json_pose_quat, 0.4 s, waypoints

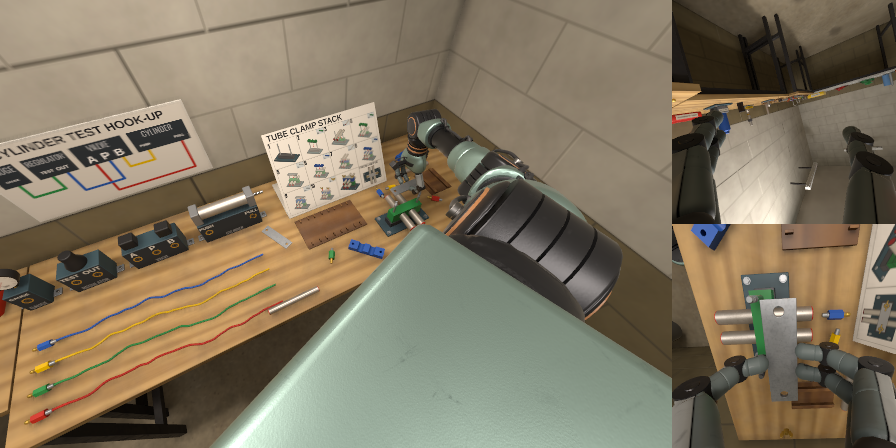R 371 -695 139, -1 0 -100, 94 -34 -1, 25, tips 0 -24 130, 12 19 131, -12 19 131. L 303 501 134, 63 72 -29, -65 69 30, 126, tips 0 75 145, 12 -74 147, -12 -74 147. Base. Head -47 54. Camera 101 -55 824, 40 -43 -81, -73 -68 0
{"right": {"position": [0.371, -0.695, 0.139], "rotation": [0.002, -0.819, -0.574, 0.005], "gripper": 0.025, "thumb": [0.000, -0.024, 0.130], "index": [0.012, 0.019, 0.131], "middle": [-0.012, 0.019, 0.131]}, "left": {"position": [0.303, 0.501, 0.134], "rotation": [0.496, -0.211, 0.775, 0.329], "gripper": 0.126, "thumb": [0.000, 0.075, 0.145], "index": [0.012, -0.074, 0.147], "middle": [-0.012, -0.074, 0.147]}, "base": [0.000, 0.000, 0.000], "head": [-0.824, 0.943]}

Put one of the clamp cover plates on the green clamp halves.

{"right": {"position": [0.351, -0.677, 0.137], "rotation": [0.009, -0.819, -0.573, -0.007], "gripper": 0.011, "thumb": [0.000, -0.019, 0.127], "index": [0.012, 0.015, 0.130], "middle": [-0.012, 0.015, 0.130]}}
